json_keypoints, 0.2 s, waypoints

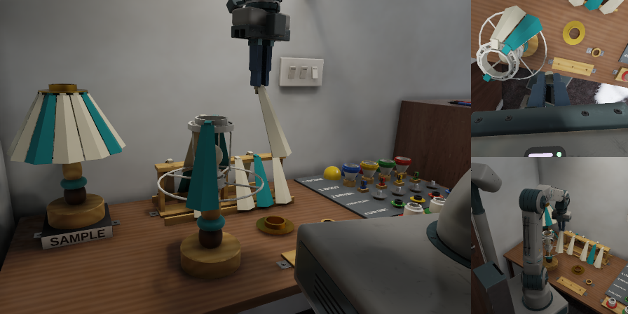R 411 209 1137, -1 0 -100, 50 -87 0, 11. Base. Camera -206 389 1157, 94 -21 -26, -21 -98 2
{"arm": {"points": [411.9, 209.1, 1257.4, 403.1, 222.4, 1137.5, 418.7, 195.6, 1137.4]}, "base": [0.0, 0.0, 0.000]}

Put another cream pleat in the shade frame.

{"arm": {"points": [362.4, 238.0, 1257.7, 354.5, 250.3, 1137.7, 368.4, 224.7, 1137.7]}, "base": [0.6, 0.0, 0.000]}
